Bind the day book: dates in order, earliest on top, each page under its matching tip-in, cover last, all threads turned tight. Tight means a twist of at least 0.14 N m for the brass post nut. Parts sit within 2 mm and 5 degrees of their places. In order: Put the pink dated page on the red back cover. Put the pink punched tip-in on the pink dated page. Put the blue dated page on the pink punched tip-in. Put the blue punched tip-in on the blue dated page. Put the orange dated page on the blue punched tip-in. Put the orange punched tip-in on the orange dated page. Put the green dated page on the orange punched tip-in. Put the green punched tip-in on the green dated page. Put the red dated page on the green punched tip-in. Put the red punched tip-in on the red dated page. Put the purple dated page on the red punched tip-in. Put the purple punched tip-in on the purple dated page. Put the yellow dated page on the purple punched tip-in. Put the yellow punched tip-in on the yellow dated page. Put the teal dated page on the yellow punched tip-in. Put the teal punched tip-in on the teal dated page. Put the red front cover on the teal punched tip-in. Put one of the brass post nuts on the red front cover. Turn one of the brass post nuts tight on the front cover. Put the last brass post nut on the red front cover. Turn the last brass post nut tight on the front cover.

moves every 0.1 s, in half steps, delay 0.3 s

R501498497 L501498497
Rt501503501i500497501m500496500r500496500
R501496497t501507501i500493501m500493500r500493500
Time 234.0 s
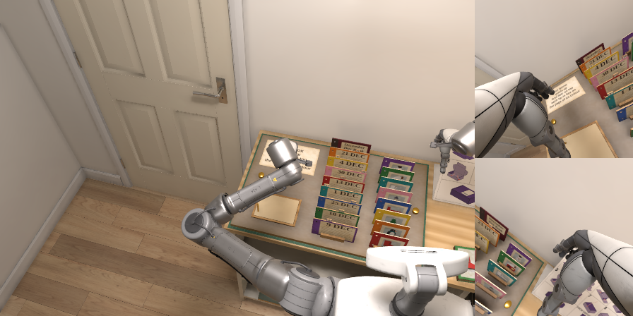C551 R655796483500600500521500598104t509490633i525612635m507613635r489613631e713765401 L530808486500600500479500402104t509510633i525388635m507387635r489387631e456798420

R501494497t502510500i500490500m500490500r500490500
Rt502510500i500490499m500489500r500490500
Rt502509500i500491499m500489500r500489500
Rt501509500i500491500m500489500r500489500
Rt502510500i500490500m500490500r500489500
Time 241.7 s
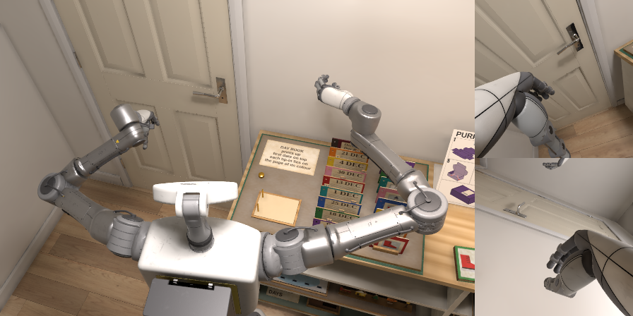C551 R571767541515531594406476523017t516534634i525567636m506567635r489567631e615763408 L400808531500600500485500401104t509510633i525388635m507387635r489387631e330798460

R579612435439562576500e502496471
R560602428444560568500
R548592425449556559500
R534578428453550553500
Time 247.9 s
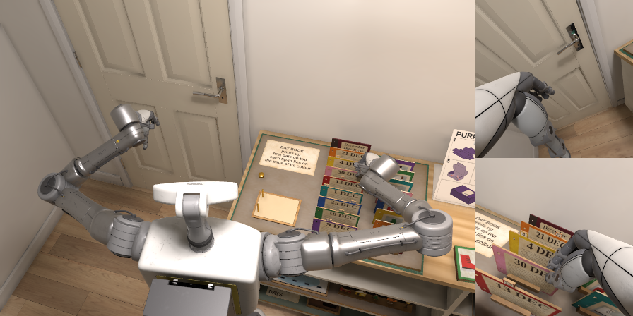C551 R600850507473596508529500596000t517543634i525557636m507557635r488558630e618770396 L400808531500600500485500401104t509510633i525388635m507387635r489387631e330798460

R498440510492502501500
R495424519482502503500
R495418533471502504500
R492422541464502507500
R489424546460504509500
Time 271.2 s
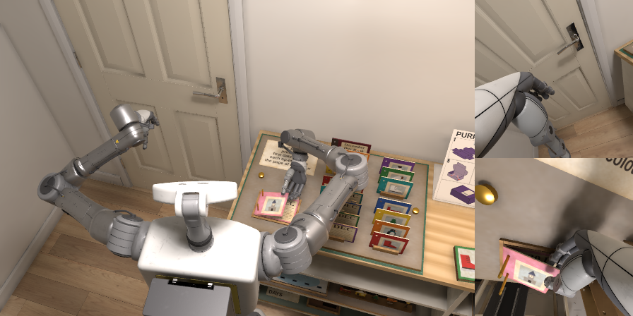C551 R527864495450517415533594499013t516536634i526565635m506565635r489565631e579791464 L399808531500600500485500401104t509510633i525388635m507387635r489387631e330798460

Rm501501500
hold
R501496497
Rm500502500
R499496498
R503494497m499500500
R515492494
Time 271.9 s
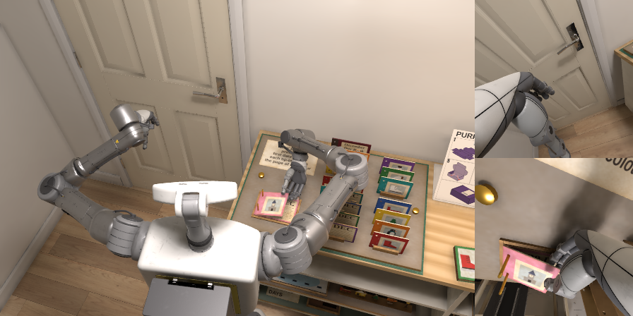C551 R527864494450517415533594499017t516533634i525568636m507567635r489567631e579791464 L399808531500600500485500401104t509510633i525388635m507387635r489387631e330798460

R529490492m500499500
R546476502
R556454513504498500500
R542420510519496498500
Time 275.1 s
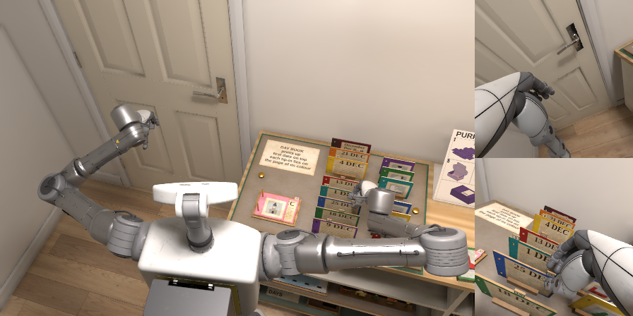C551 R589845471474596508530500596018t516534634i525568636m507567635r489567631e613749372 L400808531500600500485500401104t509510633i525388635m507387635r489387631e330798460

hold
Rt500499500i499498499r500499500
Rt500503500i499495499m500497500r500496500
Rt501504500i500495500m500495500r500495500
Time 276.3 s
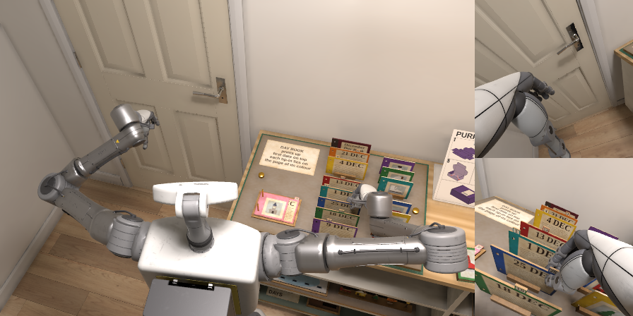C551 R589850471474596508530500596002t517539634i525558636m507558635r489557632e614751374 L400808531500600500485500401104t509510633i525388635m507387635r489387631e330798460

Rt502521491i497490495m499495497r500496498
Rt502521491r500496498
Rt502521492i498488495m499494497r500495498
Rt502520492m500494497r500496498
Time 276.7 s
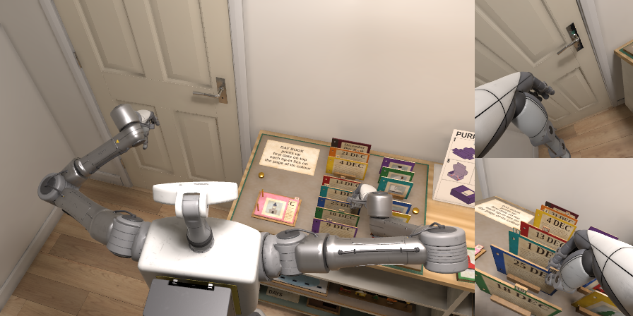C551 R589850471474596508530500596000t517541634i525556635m507557635r489556632e614751374 L400808531500600500485500401104t509510633i525388635m507387635r489387631e330798460

Rt501520492
Rt501520492i498489496
Rt501520492
Rt501520492
Rt501520491
R497498499t501521491
Rt501521491
Rt501521492
Rt501521492
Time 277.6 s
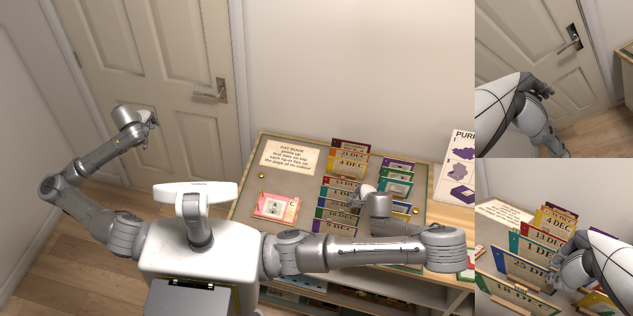C551 R589850471474596508529500596000t517541634i524555635m506556635r488556631e614751374 L400808531500600500485500401104t509510633i525388635m507387635r489387631e330798460

Rt501521492
Rt504520492r500504500
Ri499492496
Rr501505500
Rr500500499
Ri498491496r500497498
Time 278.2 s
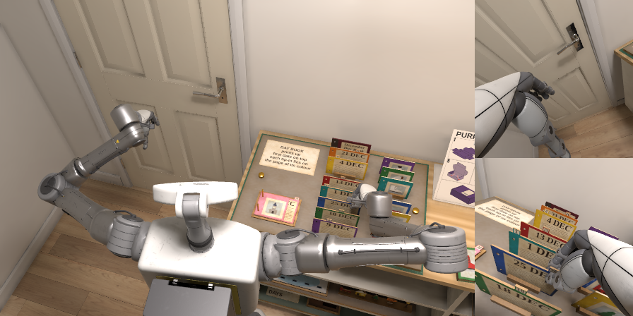C551 R589850471474596508529500596000t517541634i524555635m506556635r488557631e614751374 L400808531500600500485500401104t509510633i525388635m507387635r489387631e330798460

hold
hold
hold
hold
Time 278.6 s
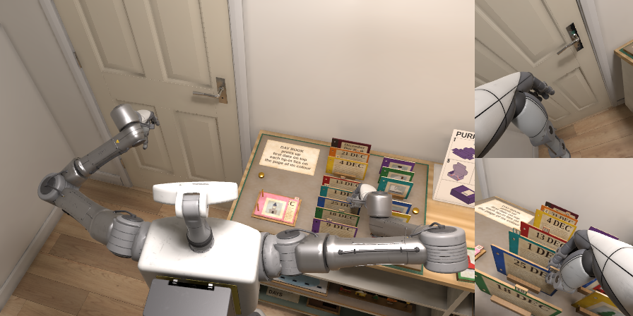C551 R589850471474596508530500596000t517542633i525556635m506556635r489558630e614751374 L400808531500600500485500401104t509510633i525388635m507387635r489387631e330798460

hold
R498484496
R500468500498500501500
R501450508494502502500
R497442514488502503500
R495440519482502503500
R493436529474502505500
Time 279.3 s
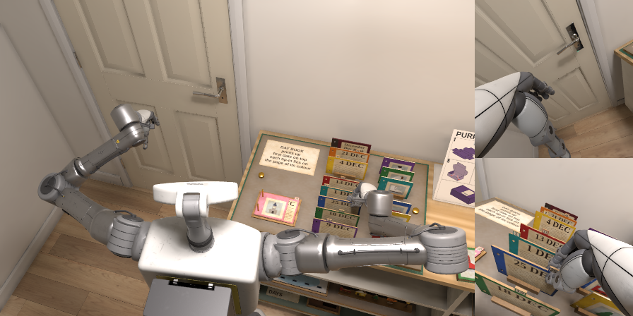C551 R589848471474596508530500596000t517542634i524556635m506556635r489557630e613749372 L400808531500600500485500401104t509510633i525388635m507387635r489387631e330798460

R492432536466502506500
R490428542462502508500
R488428542462504508500
R485430541462504508500e506514595
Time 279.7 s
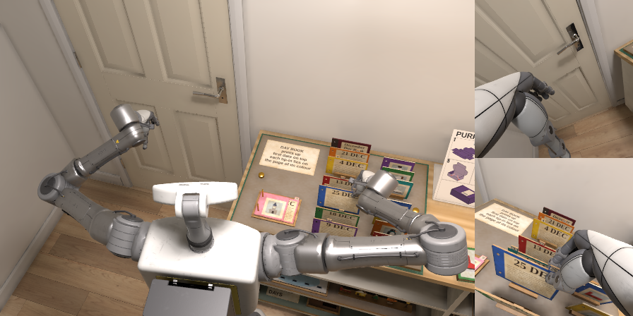C551 R589835476471596497531512594000t517542633i524556635m506556635r489557629e613747373 L400808531500600500485500401104t509510633i525388635m507387635r489387631e330798460

R478440540459504507500e500506605
R464460533459502507500e495508609
R450482526461504506500
R436502519462504508500
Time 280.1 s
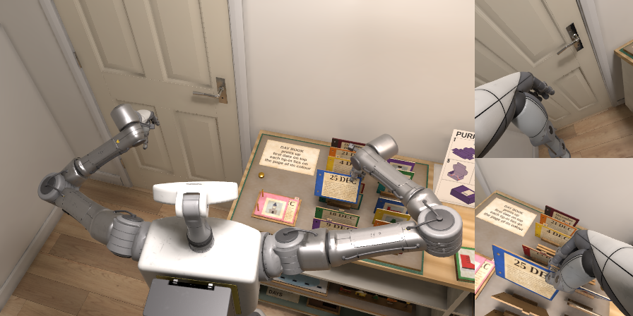C551 R587822482466591476532535588000t517542633i524556635m506556635r489557629e615751388 L400808531500600500485500401104t509510633i525388635m507387635r489387631e330798460

R430512515462504508500
R427516512461504506500
R427518512461504506500
R426518510462504508500
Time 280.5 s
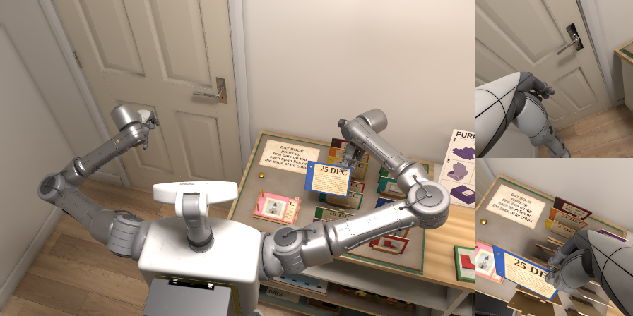C551 R576816488459576450530563571000t517542633i524557635m506556635r489557629e613752408 L400808531500600500485500401104t509510633i525388635m507387635r489387631e330798460

R426518510462504508500
R426518510464504507500e458522588
R428522510465504509500e454524585
R432530510463504510500
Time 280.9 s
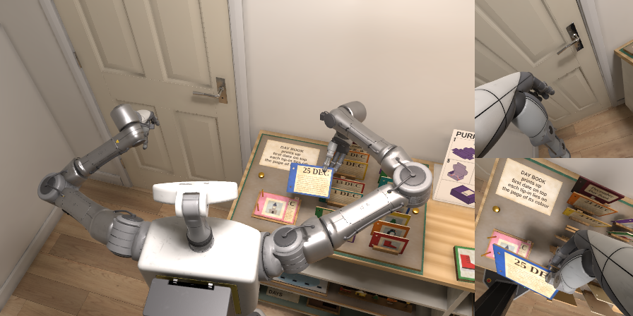C551 R561819490454557432528582550000t517542633i524557635m506556635r489557629e608757427 L400808531500600500485500401104t509510633i525388635m507387635r489387631e330798460

R440546507462504508500
R450566504462504508500
R460580502465502509500
R472586501470502506500
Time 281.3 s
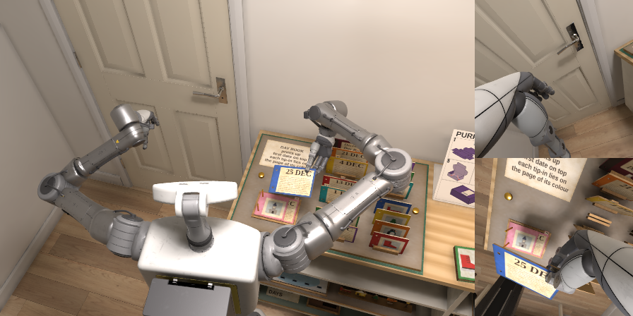C551 R546823492449534421524594525000t517542633i524557635m506556635r489557629e599762444 L400808531500600500485500401104t509510633i525388635m507387635r489387631e330798460

R482582499478502505500
R490562498488502503500
R497538497
R500516496
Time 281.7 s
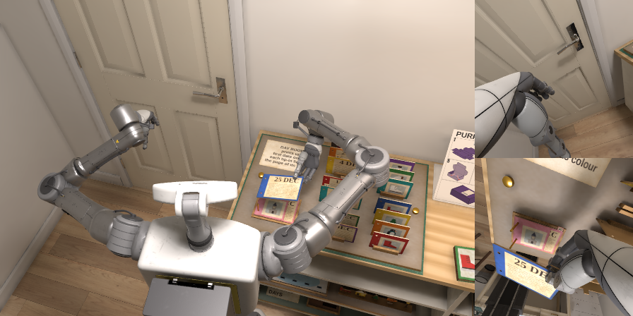C551 R537838493447510416519598500000t517542633i524557635m506556635r489557629e589776457 L400808531500600500485500401104t509510633i525388635m507387635r489387631e330798460

hold
hold
R500500500
R496510500509500500500
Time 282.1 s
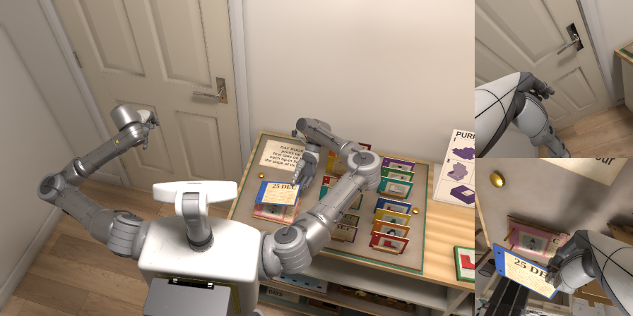C551 R535847493446505416518598494000t517542633i524557635m506556635r489557629e586783459 L400808531500600500485500401104t509510633i525388635m507387635r489387631e330798460

R489520500514500503500e500502500
R493524499512500502500
R497522499
R501520497
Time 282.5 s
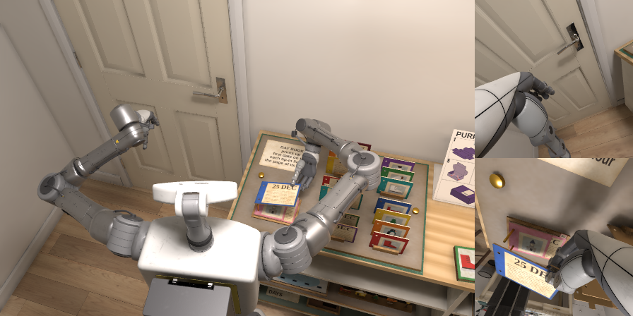C551 R535847493446506416518598495000t517542633i524557635m506556635r489557629e587783459 L399808531500600500485500401104t509510633i525388635m507387635r489387631e330798460

R501516497
R501514497
R500512496
R501510497
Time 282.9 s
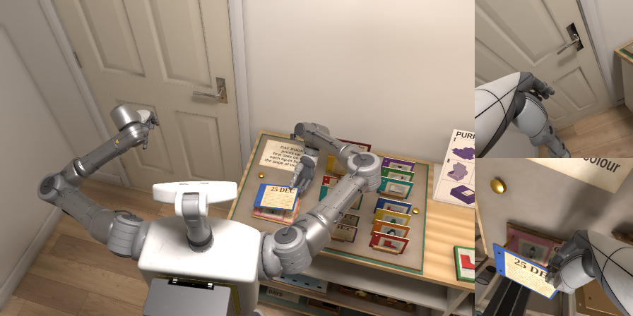C551 R534853494446511416517598501000t517542633i524557635m506556635r489557629e586785459 L399808531500600500485500401104t509510633i525388635m507387635r489387631e330798460

R501508497
R501504497
hold
hold
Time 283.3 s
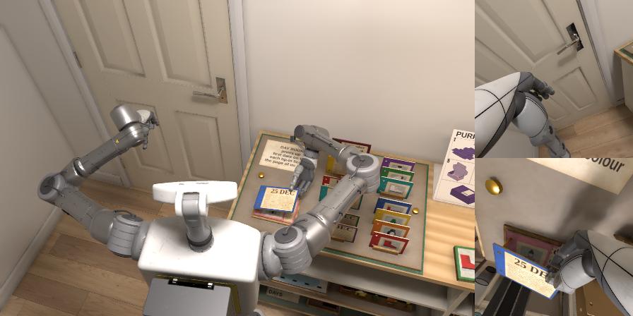C551 R534856493446511417517598501000t517542633i524557635m506556635r489557629e586787459 L400808531500600500485500401104t509510633i525388635m507387635r489387631e330798460

R499512498499500498500
R499524498498500494500
R497530499496500491500
R497526499498500490500
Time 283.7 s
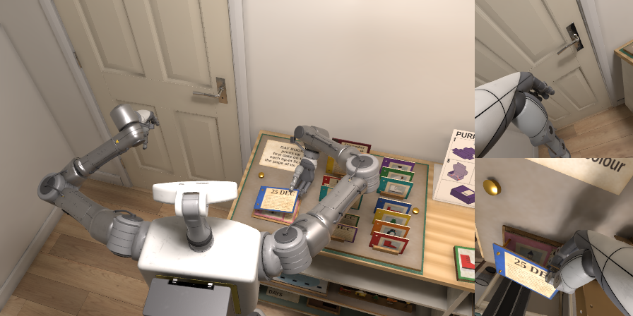C551 R534857493446511417518598501000t517542633i524557635m506556635r489557629e586787459 L399808531500600500485500401104t509510633i525388635m507387635r489387631e330798460

R499518498499500494500
hold
hold
hold
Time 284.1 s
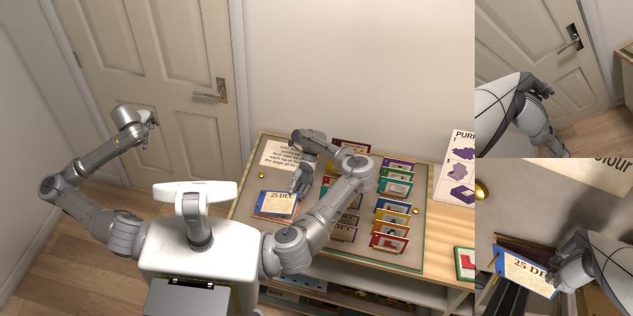C551 R534863494447512416523597499000t517542633i524557635m506556635r489557629e583790461 L399808531500600500485500401104t509510633i525388635m507387635r489387631e330798460

hold
Rt503514495i499493497m500496498
Rt501505498i500497499m500498499
Rt500499500i500501500m500501500r500501500
hold
Rm500501500r500502500
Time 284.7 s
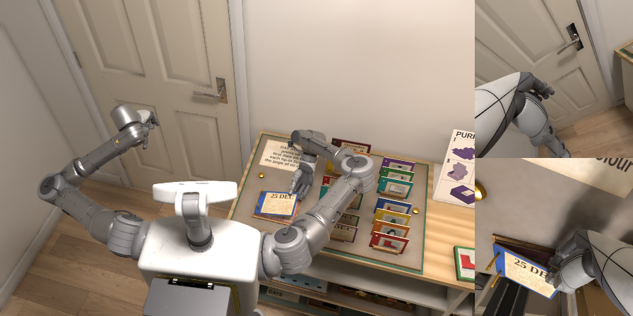C551 R534864494447512416524597499000t517542633i525557635m507556635r489557629e583790461 L399808531500600500485500401104t509510633i525388635m507387635r489387631e330798460

Rt500499500i500501500m500501500
Rt500497500i500503500m500503500r500503500
Rt499493500i500509500m500508500r500507501
Ri500508500m500508500r500507501
Rt499496500r500505501
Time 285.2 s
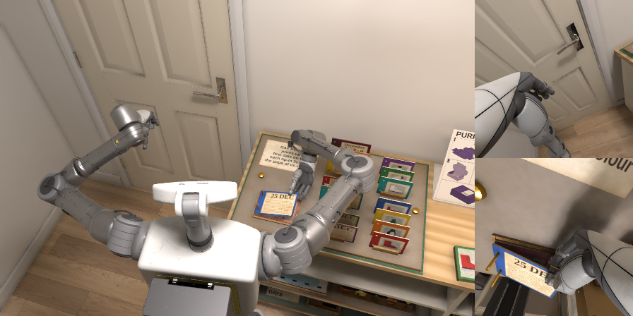C551 R534864494447512416524597499002t517540634i525559635m507558635r489559629e583790461 L399808531500600500485500401104t509510633i525388635m507387635r489387631e330798460

R500498496t500499501m500505501
Rm500505501r500501501
Rm500506501r500501501
R501498497
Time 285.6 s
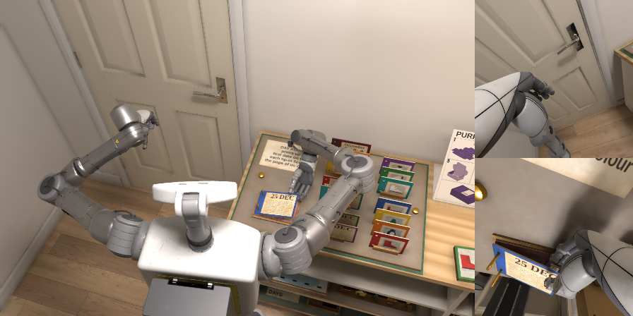C551 R534863494447513416524597499015t516534634i525567635m506564634r489566630e583790461 L399808531500600500485500401104t509510633i525388635m507387635r489387631e330798460

Rm500506502
R501498497m500505502
R502496499
R505496511m500504501
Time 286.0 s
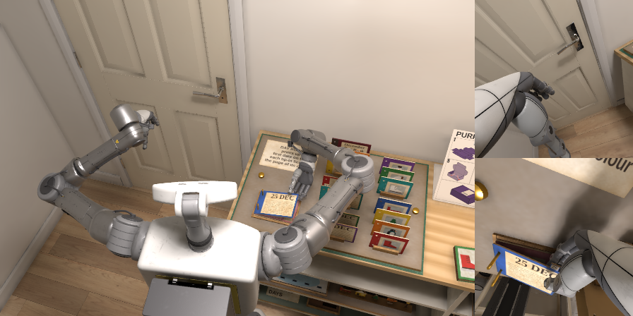C551 R533863494447513416524597500017t516534635i525567635m506566634r489567631e583790461 L399808531500600500485500401104t509510633i525388635m507387635r489387631e330798460

R509494526
R515486546m500499500
R519472553506500498500m500497499
R513436534518498497500m500496499e501454508
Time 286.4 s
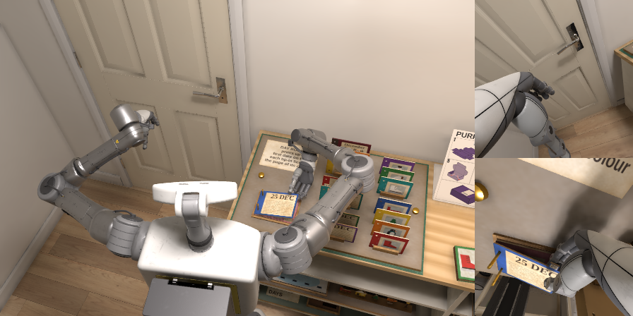C551 R534863495447513416524597499019t516534635i525567635m506570636r489568632e582790462 L399808531500600500485500401104t509510633i525388635m507387635r489387631e330798460

R508400508530496494500e541414480
R509382492536496493500
R516384487539496494500
R535400485537496495500
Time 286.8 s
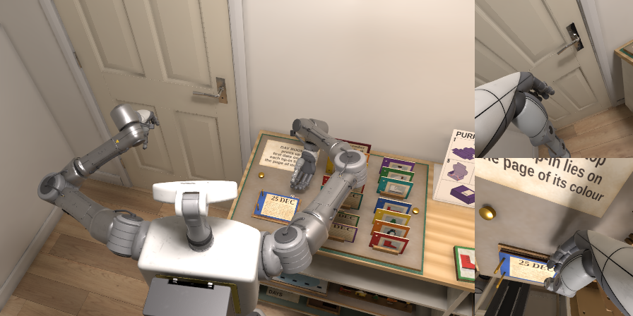C551 R537857504447517417525597504018t516534635i525567635m506568636r489568632e579787465 L399809531500600500485500401104t509510633i525388635m507387635r489387631e330798460

R553418481537494495500
R578444473536496493500
R595466468534496494500
R606484463533496495500e554474403
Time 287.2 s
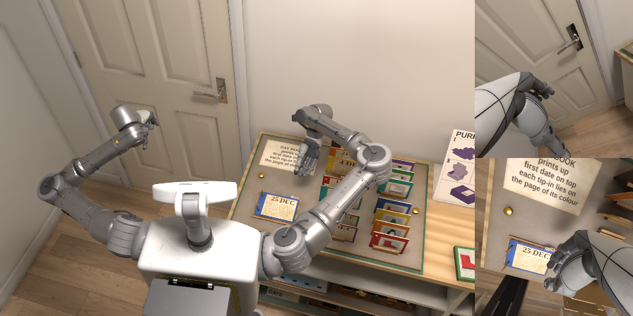C551 R541835502451542423529591531017t516534635i525567635m506567635r489568632e593767453 L399808531500600500485500401104t509510633i525388635m507387635r489387631e330798460

R610492461533496495500e547480403
R608496462531496495500e541484399
R608498462530496494500
R608498462530496494500
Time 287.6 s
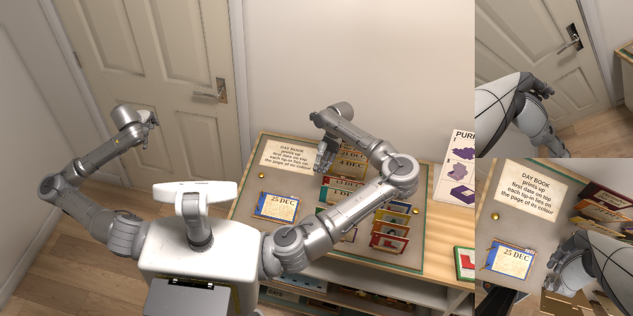C551 R556827498456560434531580551017t516534635i525567635m506567635r489568632e605759433 L400808531500600500485500401104t509510633i525388635m507387635r489387631e330798460

R608498462532496493500
R608498462533496495500
R608498462533496495500
R608498462530496494500
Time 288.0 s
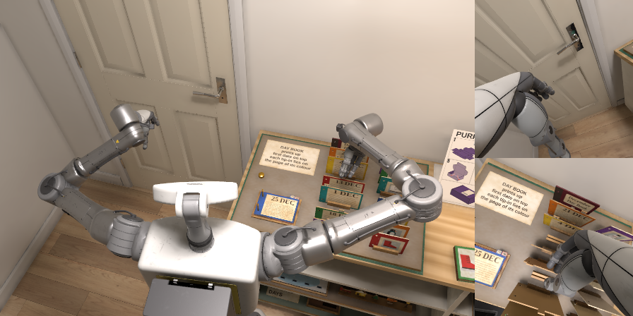C551 R579828491460575448533565569017t516534635i525567635m506567635r489568632e613756411 L400808531500600500485500401104t509510633i525388635m507387635r489387631e330798460

R608498462530498494500
R608498462532498493500
R605500461534496494500
R598512455534496494500
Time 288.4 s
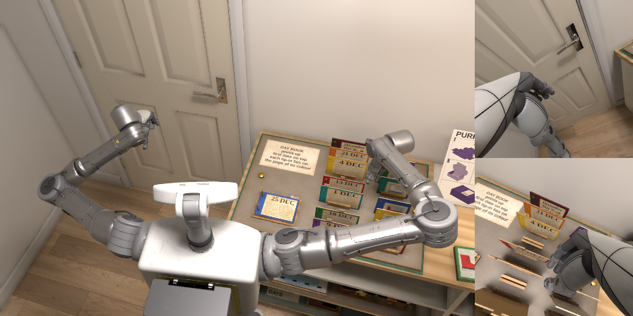C551 R602828485465587465532546583017t516534635i525567635m506567635r489568632e615753391 L400808531500600500485500401104t509510633i525388635m507387635r489387631e330798460

R585528450536496493500
R565548448534496494500
R543562453532496493500
R521568469519498494500
